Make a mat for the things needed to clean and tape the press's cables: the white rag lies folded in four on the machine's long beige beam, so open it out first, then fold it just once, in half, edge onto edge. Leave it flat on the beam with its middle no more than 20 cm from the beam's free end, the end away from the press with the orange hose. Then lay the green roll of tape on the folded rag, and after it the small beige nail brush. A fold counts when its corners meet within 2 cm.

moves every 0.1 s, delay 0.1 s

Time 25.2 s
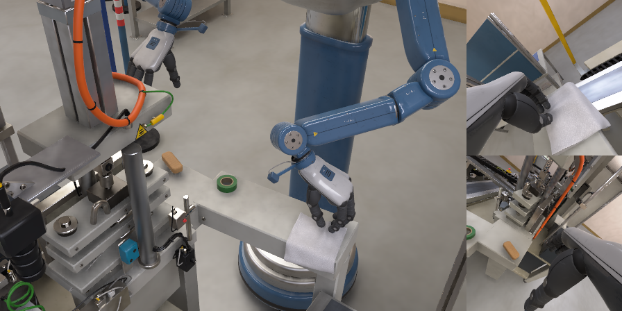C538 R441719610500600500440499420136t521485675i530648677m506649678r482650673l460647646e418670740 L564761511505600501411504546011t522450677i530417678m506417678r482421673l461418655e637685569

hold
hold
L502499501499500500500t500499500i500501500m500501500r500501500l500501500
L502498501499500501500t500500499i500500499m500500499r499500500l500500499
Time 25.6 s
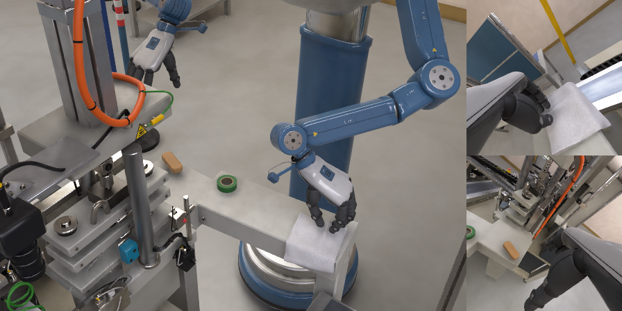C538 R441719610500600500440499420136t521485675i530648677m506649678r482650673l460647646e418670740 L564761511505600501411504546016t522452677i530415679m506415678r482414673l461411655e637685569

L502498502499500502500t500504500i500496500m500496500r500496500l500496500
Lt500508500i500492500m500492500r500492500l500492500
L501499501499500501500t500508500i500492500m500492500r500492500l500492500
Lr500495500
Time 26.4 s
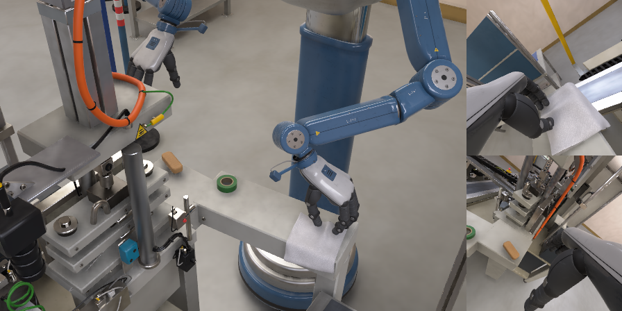C538 R441719610500600500440500420136t521485675i530648677m506649678r482650673l460647646e418670740 L564762511503600499411503545032t521460676i530407678m506406678r482406673l461403655e639685569

L501500502t500496500m500501500r500505500l500505500
Lt500493499i500503500r500505500l500506500
Lt500498500m500502500r500502500l500502500
L501499501499500499500t500499500i500501500m500501500r500502500l500502500
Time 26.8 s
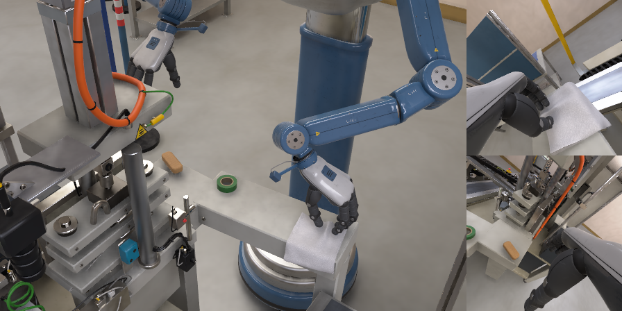C538 R441719610500600500440499420136t521485675i530648677m506649678r482650673l460647646e418670740 L565762511503600499411503545026t521456676i530409678m506408678r482410673l461408655e639686569

Lt500497499i500502499m500502499r500503500l500503500
Lt501492498i500504499m500503499
Lt501492498i500504499r500502500
hold
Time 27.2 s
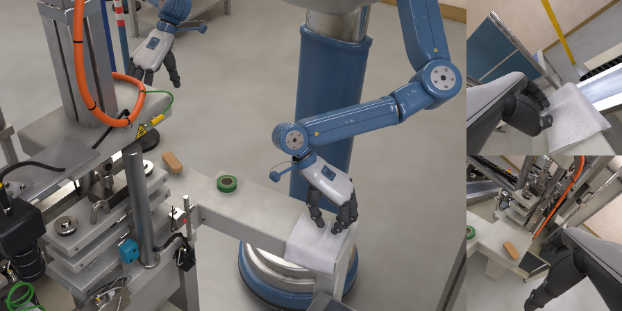C538 R441719610500600500440499420136t521485675i530648677m506649678r482650673l460647646e418670740 L565762511504600499411504545018t522451675i530412677m506411677r482413673l460411655e639686569

Li500502500r500501500l500501500
L500499502500500499500t500498500m500501500
Lr500502500
Li500501500m500502500l501501500
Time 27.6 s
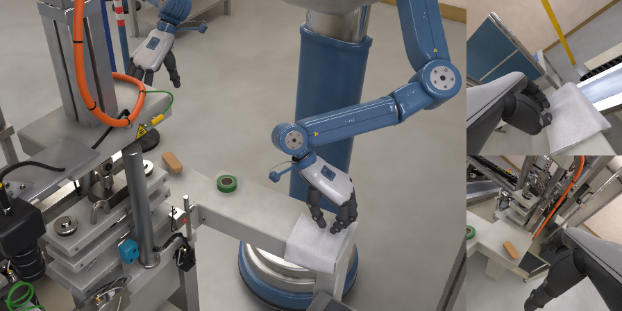C538 R442719610500600500440499420136t521485675i530648677m506649678r482650673l460647646e418670740 L565762511505600499411505545012t523447674i530415677m506412677r482414673l460412655e638686569

Lt499498500i500502500r500502500l501502500
Lm500502500
Lr500502500l500502500
L501499501t500498500i500502500m500502500
Lr500502500l500502500
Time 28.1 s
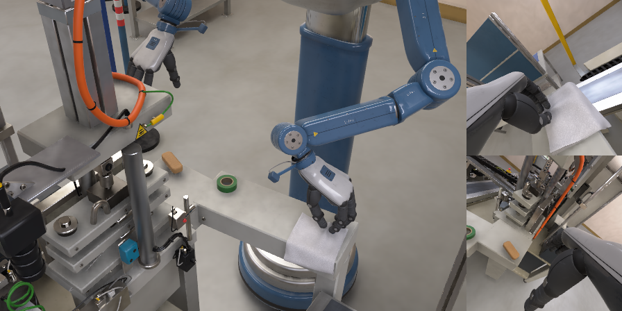C538 R441719610500600500440499420136t521485675i530648677m506649678r482650673l460647646e418670740 L565762511505600499411505545008t522445674i530417677m506415677r482417673l461414655e638686569

Lm500502500
Lt500498500i500502500r500502500l500502500
hold
L501496502t500502500i500499500r500499500l500499500
L501494502t499508502i500496501m500498501r500495500l500495500
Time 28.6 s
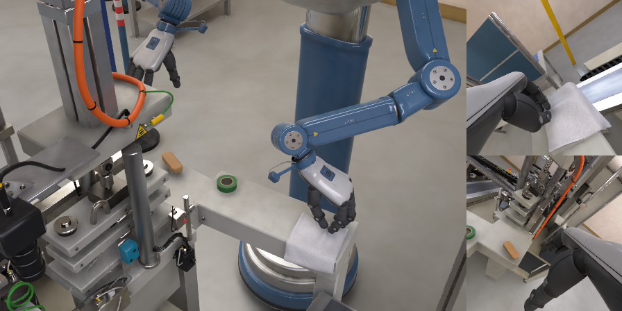C538 R441719610500600500440499420136t521485675i530648677m506649678r482650673l460647646e418670740 L565762511505600499411505545003t522442674i530420677m506417677r482419673l461417655e638686569

L501495503501500500500t499514502i500491501m500493501r500490500l500490500
L500498504503500500500t499509502i500495501m500497501r500495500l500495500
L500499504503500500500t500508501i500495500m500495500r500494500l500495500
L500498503503500500500t500507500i500494500m500494500r500494500l500494500
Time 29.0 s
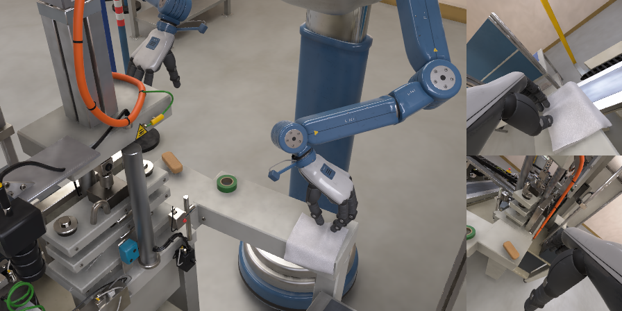C538 R442719610500600500440499420136t521485675i530648677m506649678r482650673l460647646e418670740 L565761512505600501411504546021t521455676i530412678m506412678r482412673l461409655e638685569

Lt500509500i500491500m500491500r500491500l500491500
L501499502l500493500
L501501502
L501502501
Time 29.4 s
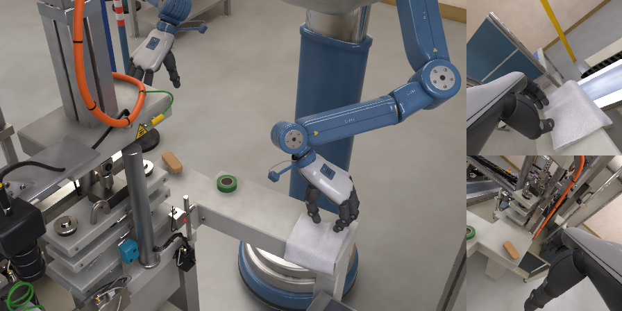C538 R441719610500600500440500420136t521485675i530648677m506649678r482650673l460647646e418670740 L565761513505600503411503546038t521463677i530403678m506403678r482403673l461400655e638685569

L500502501
L500502501t501499500r500502500l500502500
Lt501495500i500502500m500501500r500506500l500506500
Lt501497500m500502500r500502500l500502500
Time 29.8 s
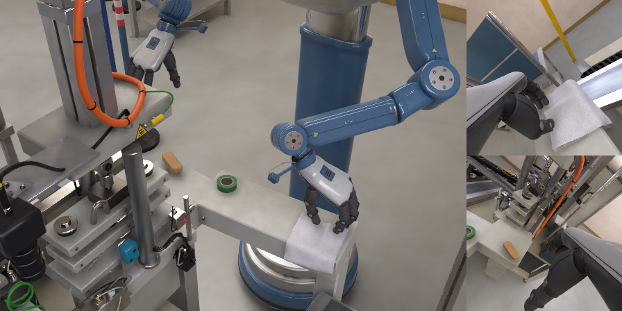C538 R441719610500600500440499420136t521485675i530648677m506649678r482650673l460647646e418670740 L564762513505600503411503546039t521463676i530403678m506403678r482403673l461401655e637686569

L501500502499500499500t500499500i500501500m500501500r500503500l500503500
Lt500496499i500503499m500502499r500503500l500503500
Lt501492498i500505499m500502499
Lt501491498m500503499
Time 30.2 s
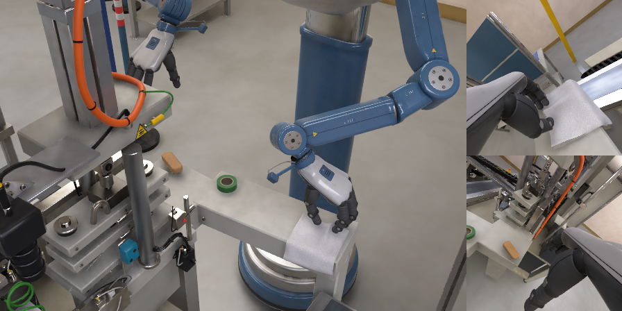C538 R441719610500600500440499420136t521485675i530648677m506649678r482650673l460647646e418670740 L564762513506600503411504546032t521459676i530406678m506405677r482408673l461405655e637686569

hold
Li500502500r500501500l500501500
L501499501500500499500t500498500m500501500r500502500l500502500
Li500502500m500501500
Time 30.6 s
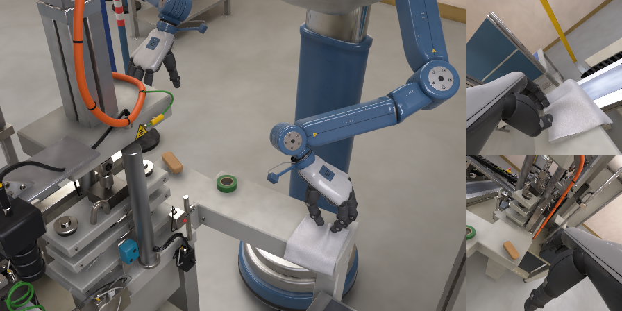C538 R441719610500600500440499420136t521485675i530648677m506649678r482650673l460647646e418670740 L564762513506600503411504546021t522452674i530410677m506407677r482410673l461407655e637686569

Lt500498500m500502500l500502500
Lt500498500i500502500r500502500
Ll500502500
Lt500498500i500502500m500502501r500502500
Lm500502500l500502500
Lt500498500i500502500m500502500r500502500
Lt500498500i500502500m500502500l500502500
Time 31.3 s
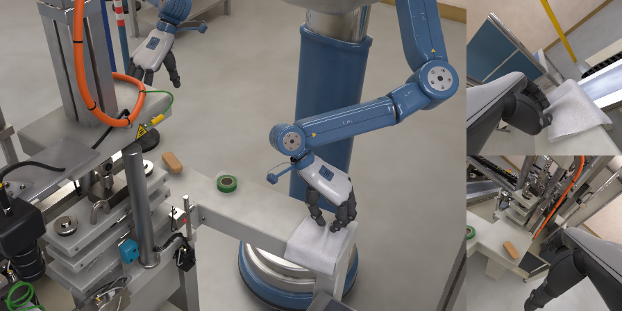C538 R441719610500600500440499420136t521485675i530648677m506649678r482650673l460647646e418670740 L564762513507600503411505546014t523448675i530413677m506411677r482414673l461411655e637686569

Lt500498500r500502500
Lt499497500i500502500m500502500r500502500l500502500
Li500503499r500502500
Lt500497499m500502499r500502500l500502500
L500498501499500499500i500503499m500502500r500502500l500502500
hold
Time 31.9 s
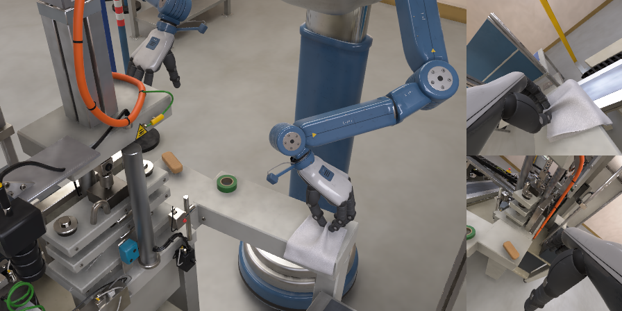C538 R441719610500600500440499420136t521485675i530648677m506649678r482650673l460647646e418670740 L565762513507600503411505546007t522444674i530417677m506414677r482417673l460414655e637686569

L500498501t500499500
L501498501
Lm500501500
Lt500499500i500501500r500501500l501501500
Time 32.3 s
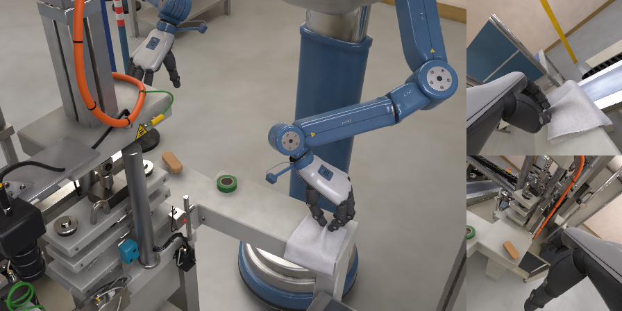C538 R441719610500600500440499420136t521485675i530648677m506649678r482650673l460647646e418670740 L564762513508600502411506546005t522443674i530418676m506415677r482418673l460415655e636686569

hold
hold
Lt500502501i500500501r500499500l500499500
Lt499508502i500496501m499498500r500495500l500495500
L500498501t499513502i500493501m499495501r500491500l500491500
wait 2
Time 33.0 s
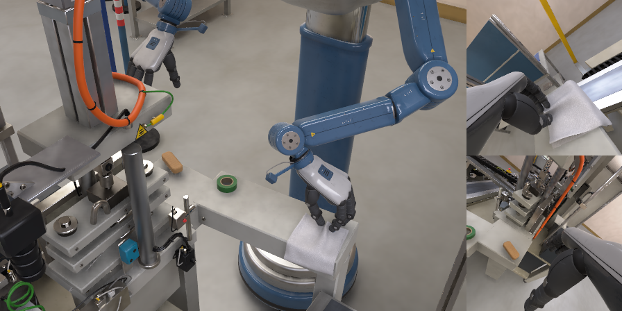C538 R441719610500600500440499420136t521485675i530648677m506649678r482650673l460647646e418670740 L564762512508600502411506546018t521452676i530413678m505413678r482413673l461409655e636686569

hold
hold
L501498501t500502500i500498500m500498500r500498500l500498500
L501496499499500501500t500504500i500496500m500496500r500496500l500496500
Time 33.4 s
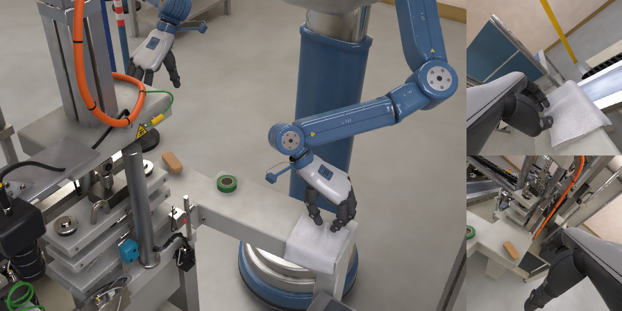C538 R441719610500600500440499420136t521485675i530648677m506649678r482650673l460647646e418670740 L564762512508600502411506546023t521456676i530411678m505411678r482410673l461407655e636686569

L501495498498500503500t500503500i500498500m500498500r500498500l500498500
L501494498498500503500t500505500i500495500m500495500r500496500l500496500
L501494499499500503500t500505500i500495500m500495500r500495500l500495500
L500496500499500502500i500495500
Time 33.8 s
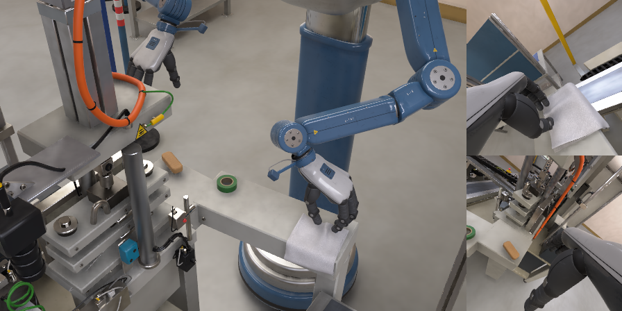C538 R441719610500600500440500420136t521485675i530648677m506649678r482650673l460647646e418670740 L564760511505600500411504546033t521461676i530407678m505406678r482406673l461403655e638685569

hold
hold
hold
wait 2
L501499498501500500500t500503500i500498500m500497500r500498500l500498500
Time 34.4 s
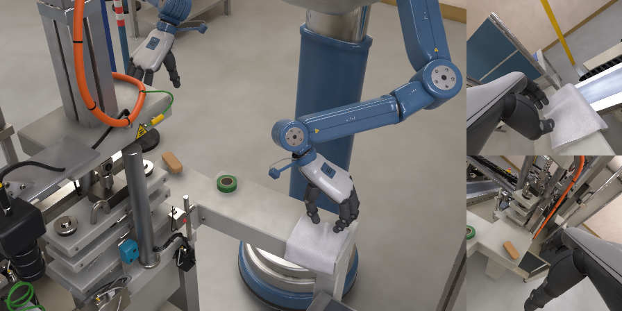C538 R441719610500600500440500420136t521485675i530648677m506649678r482650673l460647646e418670740 L564760511503600499411503546039t521464676i530403678m505403678r482402673l461399655e639685569

L502500494501501499500t500502500m500498500
L502500492501501499500t500505500i500496500m500496500r500496500l500496500e491494494
L501500494501501499500
L501501496
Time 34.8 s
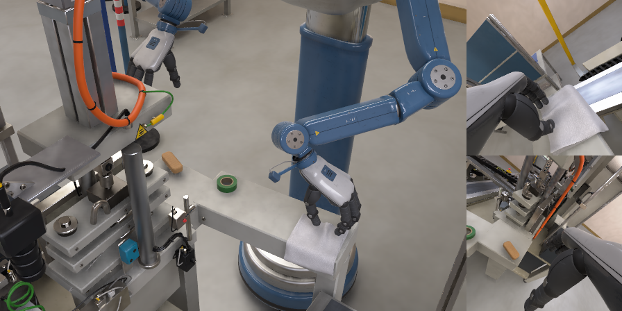C538 R442719610500600500440499420136t521485675i530648677m506649678r482650673l460647646e418670740 L564760509504600501412504547044t521466676i530401678m505401678r482400673l461397655e638684568

L501504500
L501504502
L501504503
L503503505
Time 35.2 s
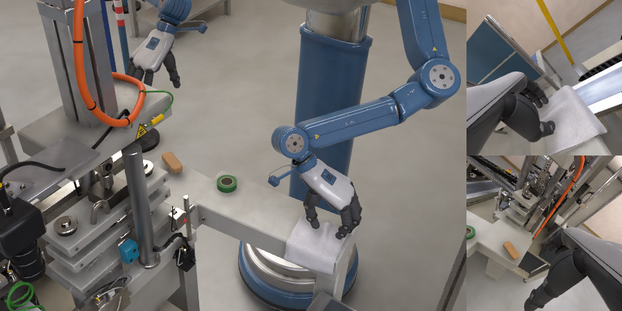C538 R441719610500600500440500420136t521485675i530648677m506649678r482650673l460647646e418670740 L564762508505600501412504547049t521469676i530399678m505399678r482398673l461395655e637684568

L504501507
L506500509t500500501
L506500509
L506501509
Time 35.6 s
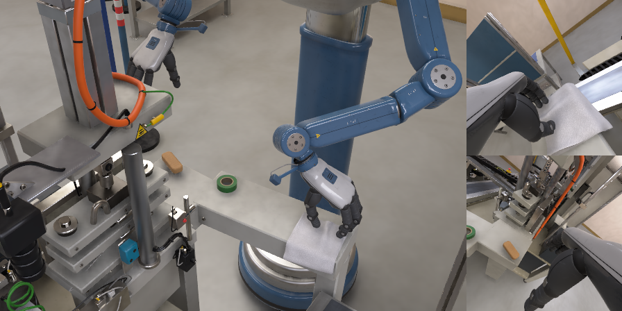C538 R441719610500600500440499420136t521485675i530648677m506649678r482650673l460647646e418670740 L565762510505600501412504547048t521468676i530399678m505399678r482398673l461395655e639685569

L506501509
L506501509
L506501509t499501500
L504500507
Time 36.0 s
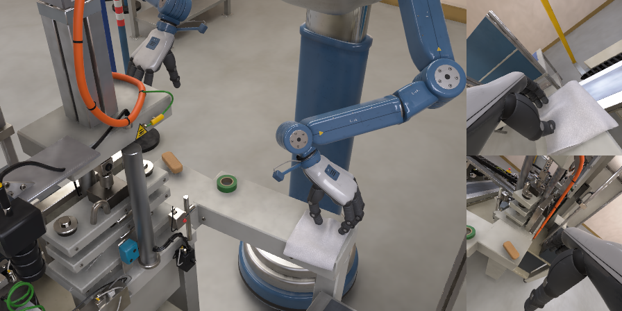C538 R441719610500600500440499420136t521485675i530648677m506649678r482650673l460647646e418670740 L567762513504600501412503547048t522468677i530399678m505399678r482398673l461395655e642685570

Lt499502500
hold
hold
hold
L500499502t499499500i500501500m500501500r500501500l500501500
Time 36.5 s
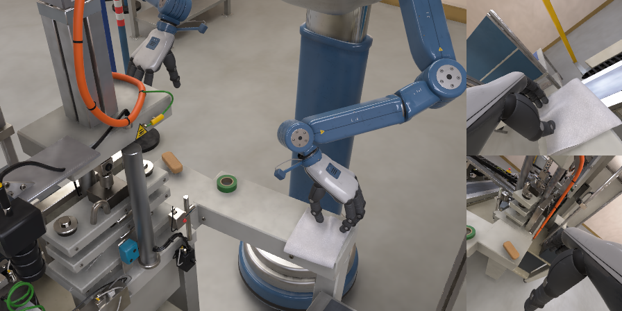C538 R441719610500600500440499420136t521485675i530648677m506649678r482650673l460647646e418670740 L568762514505600501412503547048t522469677i530399678m505399678r482398673l461395655e643685570

L499499503t500497500r500505500l500504500
L498500503t500493499i500503500m501502500r500506500l500506500
L497500503500500499500t501490498i500505499m501503499r500505500
Lt500491498m500504499r500503500l500504500
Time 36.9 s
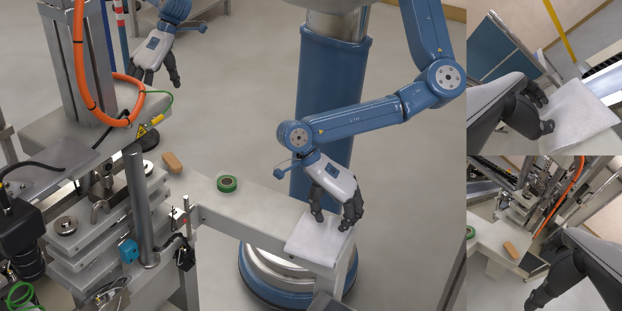C538 R441719610500600500440499420136t521485675i530648677m506649678r482650673l460647646e418670740 L567762515505600501412504547042t522464676i530401678m506400678r482403673l461400655e642686570

L498499502t500494499i500504499r500502500
L498499502499500499500t500497500i500502500m500502500r500502500l500502500
L498499503t500498500i500502500m500502500r500502500l500502500
L498499503t500498500i500502500m500502500r500502500l500502500
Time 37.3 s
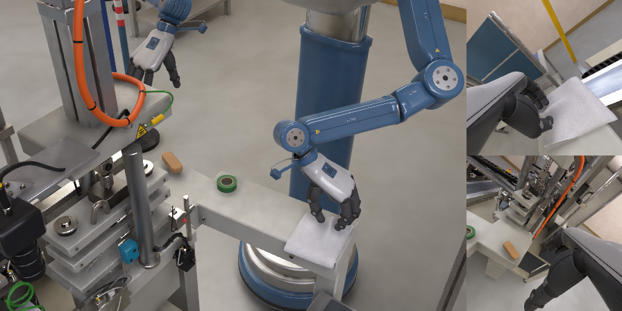C538 R441719610500600500440499420136t521485675i530648677m506649678r482650673l460647646e418670740 L566762515506600501412505547030t522456675i530405677m506404677r482406673l461403655e640686570

L498499503t500497500i500502500m500503500r500502500l500502500
Li500502500r500502500l500502500
Lt500498500i500502500m500502500r500503500l500502500
Lt500498500i500503500m500502500r500503500l500503500
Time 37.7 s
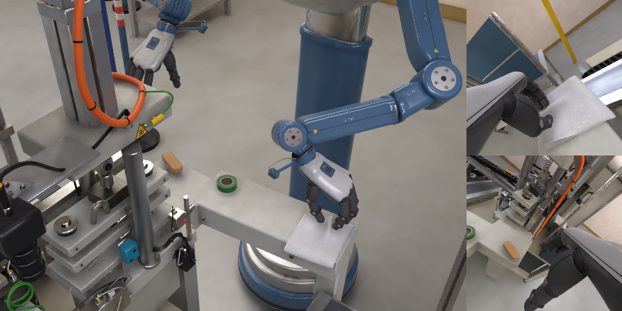C538 R441719610500600500440499420136t521485675i530648677m506649678r482650673l460647646e418670740 L565762516506600501412505547024t522453675i530408677m506407677r482408673l461405655e640687570

Lt500499500i500502500
Lm500502500r500502500l500502500
L501499501500500499500t500498500i500502500m500502500r500502500l500502500
L501498501501500499500t500497500m500502500
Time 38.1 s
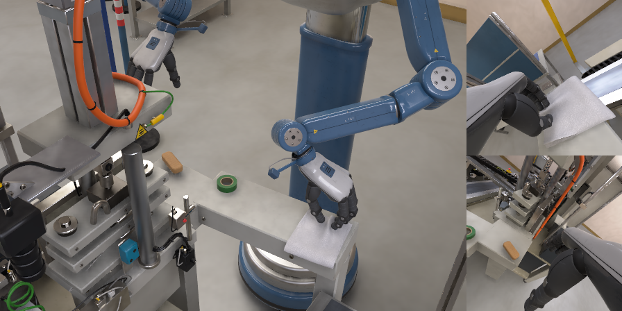C538 R441719610500600500440499420136t521485675i530648677m506649678r482650673l460647646e418670740 L565762516506600501412505547021t522452675i530410677m506409677r482411673l461408655e639687570

Li500502500m500502500l500502500
L501499501501500499500t500497500i500502500m500502500r500502500l500502500
L501499501501500499500i500502500m500503500l500502500
Lt500497500i500503500r500503500l500502500
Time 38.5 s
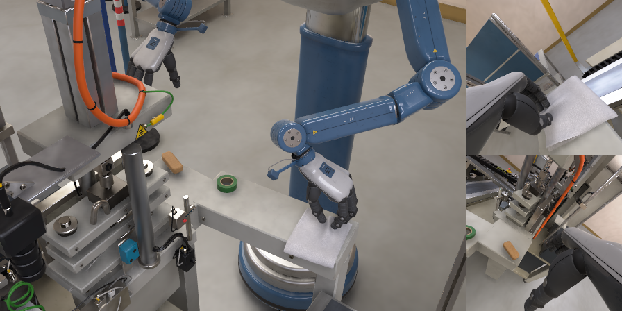C538 R441719610500600500440499420136t521485675i530648677m506649678r482650673l460647646e418670740 L566762516508600502412506547015t522449675i530413677m506411677r482413673l461411655e639686570

L501498501501500500500t500497499m500503500l500502500
L501498501501500499500i500503500r500503500l500503500e493495495
L501498501501500499500t500498500m500502500e493494494
L501498501501500499500t500499500r500502500e493495495
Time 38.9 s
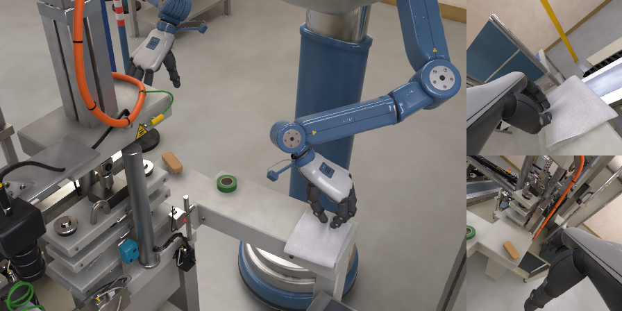C538 R441719610500600500440499420136t521485675i530648677m506649678r482650673l460647646e418670740 L566762516509600504412506547009t523445674i530416677m506415677r482417673l460414655e638686569

Lt500498500i500502500m500502500l501501500
Lm500502500r500502500l501502500
Lt499498500
L501499501t499498500i500502500m500502500r500502500l500502500
Lt500498500
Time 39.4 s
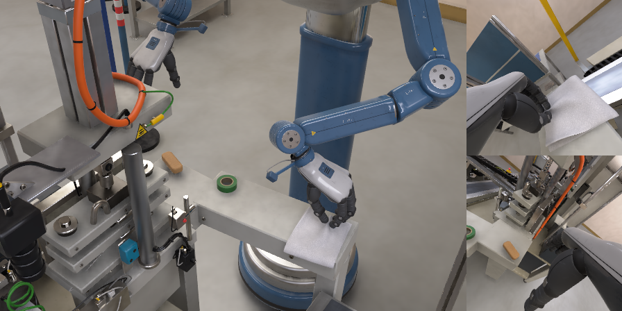C538 R441719610500600500440499420136t521485675i530648677m506649678r482650673l460647646e418670740 L566762516510599504412506547005t523444674i530418677m506417677r482419673l461416655e638684568

L501499501t500498499i500502499m500502499r500502500l500502500
Lt500498499i500502499m500502499r500502500l500502500
Lt500496499i500503499m500503499
Lt501492498i500505499m500503499
L501500502499500499500
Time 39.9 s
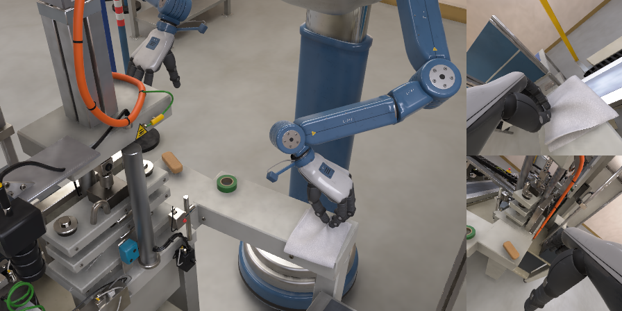C538 R441719610500600500440499420136t521485675i530648677m506649678r482650673l460647646e418670740 L566762516510599504412506547000t522441674i530420676m506420676r482422673l461419655e638684568

L501501502498500499500t501492498m500502500r500501500l500501500
L500501502498500499500t501492497i499506498m500502500e493498498
Lr500501500l500501500
Lr500501500l500501500
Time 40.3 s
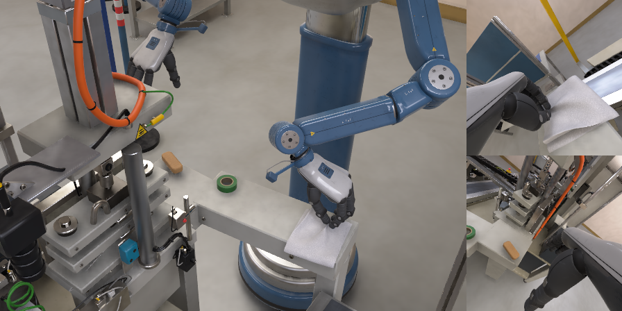C538 R441719610500600500440499420136t521485675i530648677m506649678r482650673l460647646e418670740 L566762516511599503412508547000t522439674i530420677m506422676r482422673l461420655e637684568

Lt501494498r500501500
Lt501492497i500507498m500501500
hold
Lt501491497
Ll500501500
Li499507498m500501500r500501500
hold
Lt501491497i499508498
Lm500502500
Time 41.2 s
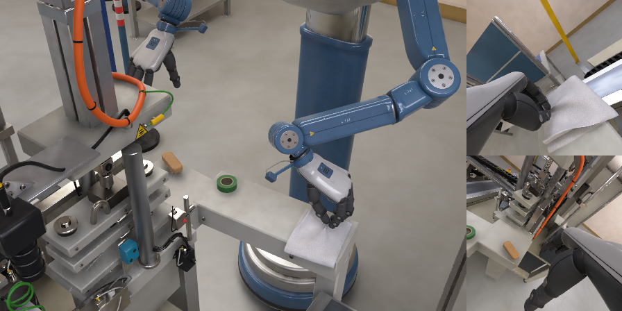C538 R441719610500600500440499420136t521485675i530648677m506649678r482650673l460647646e418670740 L566762516511599502412509547000t522439674i529420678m506423677r482424673l461422655e637684568

Lm500502499r500501500l500501500
Lt501490496i500508497
Lt501489496m500502499
Lt503479492i499514495m501505498
Lt503474489i499517494m501506498
L501498501t503474488i499517493m501506497
L501497501t503473488i499518493m500507497r500501500l500501500
L501496501e496496496
L501496501e496495495
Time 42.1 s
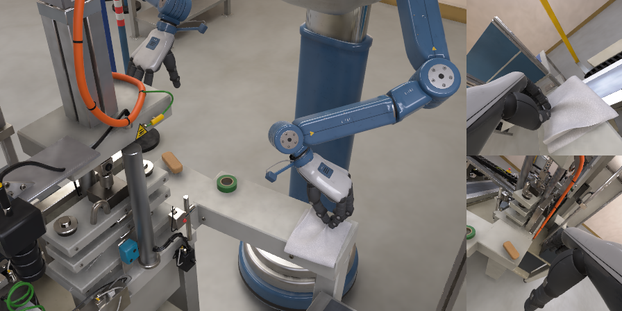C538 R441719610500600500440499420136t521485675i530648677m506649678r482650673l460647646e418670740 L566762516511599502412509547000t522438674i530421678m506424677r482426673l461423655e637684568

L501495501m501508497r500501500l500501500e496494495
L501495501i498519493e496494495
L501494501t503473488e496493494
L501494501e496493494
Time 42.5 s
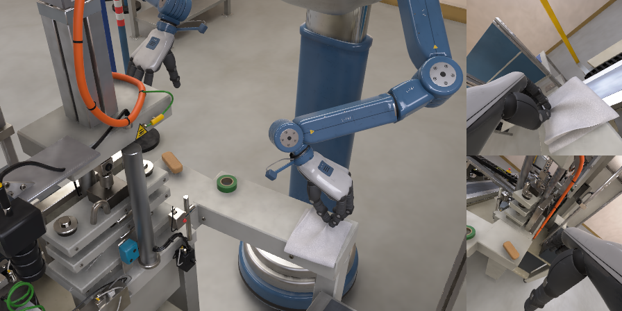C538 R441719610500600500440499420136t521485675i530648677m506649678r482650673l460647646e418670740 L566761516511599502412509547000t522438674i530421678m506424677r482427673l461424655e638681566

L500494501i498519492m500508496r500501500l500501500e495494496
hold
hold
hold
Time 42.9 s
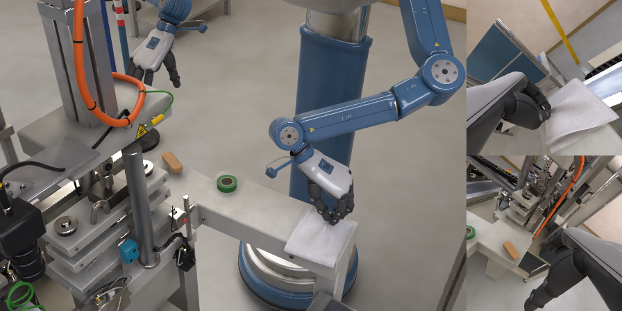C538 R441718610500600500440499420136t521485675i530648677m506649678r482650673l460647646e418670740 L566759516511599502412509547000t522438674i530421678m506425677r482428673l460425655e638679564

hold
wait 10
L501492501e496491493
L501485501e497482487
L500478500e497475484
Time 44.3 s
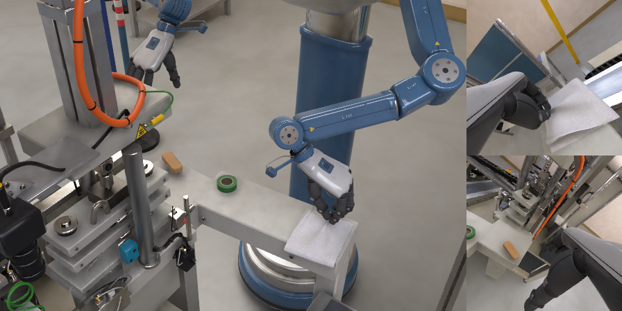C538 R441719610500600500440500420136t521485675i530648677m506649678r482650673l460647646e418670740 L566757516511599502412509547000t521438674i529421678m506425677r482428673l460425655e638678564

L499475501e497473484
L497470500500504501500e500475486
L497467499500508502500e505479490
L496465499500510502500
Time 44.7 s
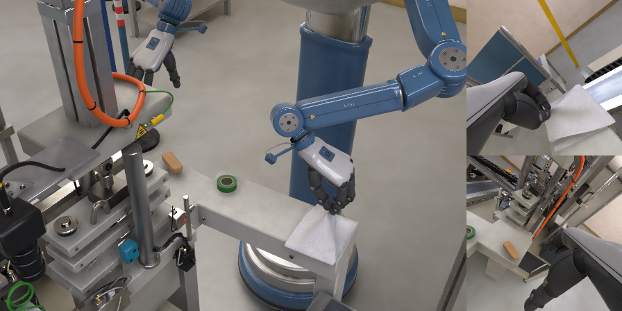C538 R441719610500600500440500420136t521485675i530648677m506649678r482650673l460647646e418670740 L565747516510599501414508550000t521438674i529421678m506425677r482428673l460425655e640667558

L496465499500510502500
L495466499500511502500
L495468499500510502500
L497479500
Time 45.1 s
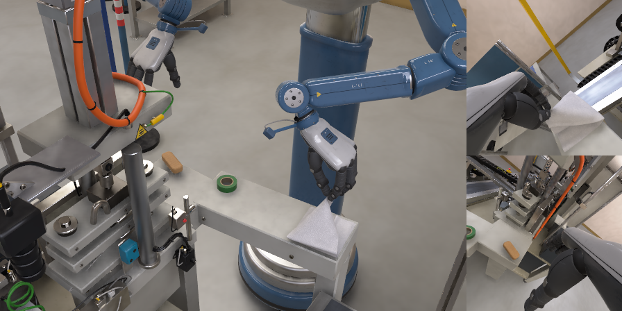C538 R442719610500600500440500420136t521485675i530648677m506649678r482650673l460647646e418670740 L563733514507600499423506563000t521438674i529421678m506425677r482428673l460425655e645660555

L499492500501502501500
hold
L501500501500500500500
L501499502
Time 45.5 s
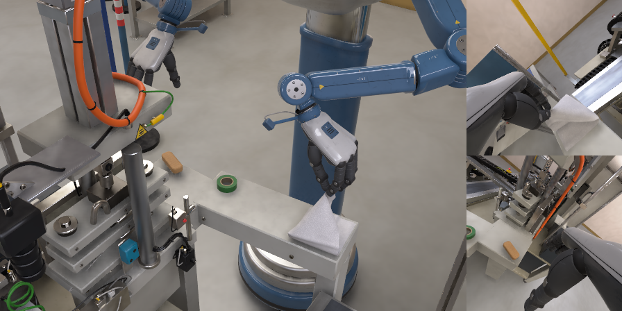C538 R441719610500600500440500420136t521485675i530648677m506649678r482650673l460647646e418670740 L562730514506600500425505566000t521438674i529421678m506425677r482428673l460425655e646658555

hold
hold
hold
hold
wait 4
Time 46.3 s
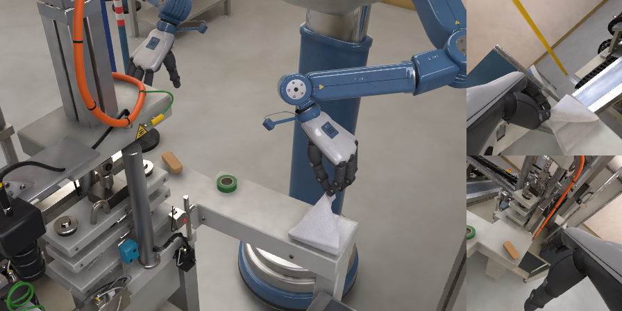C538 R441719610500600500440500420136t521485675i530648677m506649678r482650673l460647646e418670740 L562730514506600499425505566000t521438674i529421678m506425677r482428673l460425655e646658555

hold
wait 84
L497485501500505500500
L493471500500510500500e500483493
L490462501500512500500
